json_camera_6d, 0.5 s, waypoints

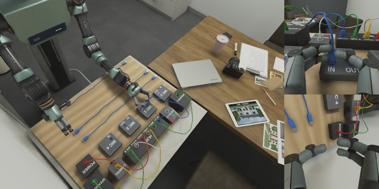R -343 172 850, 37 82 44, 59 16 -79, 20, tips 0 -19 130, 12 18 130, -12 18 131. L 38 50 1091, 74 64 -21, -65 61 -45, 7, tips 0 14 129, 12 -7 130, -12 -12 131. Base. Camera 1006, 8 -53 -84
{"right": {"position": [-0.343, 0.172, 0.850], "rotation": [0.720, -0.553, 0.420, 0.587, 0.162, -0.793], "gripper": 0.020, "thumb": [0.000, -0.019, 0.130], "index": [0.012, 0.018, 0.130], "middle": [-0.012, 0.018, 0.131]}, "left": {"position": [0.038, 0.050, 1.091], "rotation": [0.153, -0.469, -0.870, -0.653, 0.613, -0.445], "gripper": 0.007, "thumb": [0.000, 0.014, 0.129], "index": [0.012, -0.007, 0.130], "middle": [-0.012, -0.012, 0.131]}, "base": [0.000, 0.000, 0.000]}

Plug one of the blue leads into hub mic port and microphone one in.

{"right": {"position": [-0.341, 0.173, 0.850], "rotation": [0.721, -0.557, 0.412, 0.583, 0.165, -0.796], "gripper": 0.021, "thumb": [0.000, -0.019, 0.130], "index": [0.012, 0.018, 0.130], "middle": [-0.012, 0.018, 0.131]}, "left": {"position": [0.034, 0.061, 1.113], "rotation": [0.178, -0.453, -0.874, -0.654, 0.609, -0.448], "gripper": 0.000, "thumb": [0.000, -0.005, 0.116], "index": [0.012, 0.007, 0.121], "middle": [-0.012, 0.004, 0.121]}, "base": [0.000, 0.000, 0.000]}
